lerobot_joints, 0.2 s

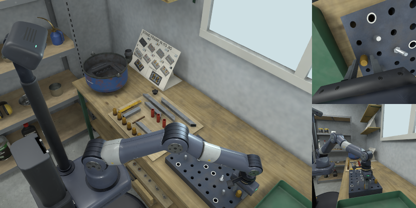R joints 46 69 38 0 74 -46, 509 -459 71, -1 0 -100, -1 100 0, 38. Torso joints 463. Base. Camera -157 -660 1169, 46 56 -68, 78 -63 1
{"j1.pos": 45.6, "j2.pos": 68.6, "j3.pos": 37.8, "j4.pos": -0.2, "j5.pos": 73.9, "j6.pos": -46.3, "grip.pos": 34, "t1.pos": 463.4, "forward.pos": 0.0, "left.pos": 0.0, "turn_left.pos": 0.0}

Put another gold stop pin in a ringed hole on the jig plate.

{"j1.pos": 45.5, "j2.pos": 66.5, "j3.pos": 36.8, "j4.pos": -0.2, "j5.pos": 77.0, "j6.pos": -46.2, "grip.pos": 34, "t1.pos": 463.5, "forward.pos": 0.0, "left.pos": -0.1, "turn_left.pos": 0.0}
